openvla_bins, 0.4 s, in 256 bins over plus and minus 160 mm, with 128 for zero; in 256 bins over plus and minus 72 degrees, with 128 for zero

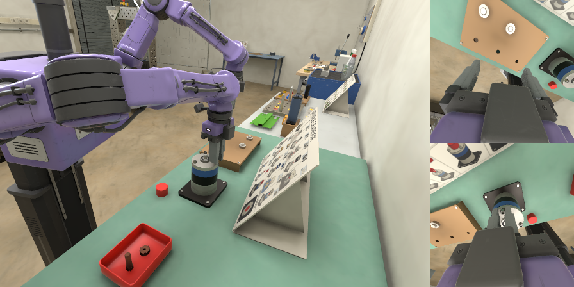R 3 42 674, -6 88 46, -59 34 -73, 15. L 61 -139 905, -7 88 46, -17 45 -88, 94. Base. Camera 488, 7 -88 -46

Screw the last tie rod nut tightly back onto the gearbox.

128 131 130 130 103 115 0 128 128 128 128 128 128 255 128 128 128
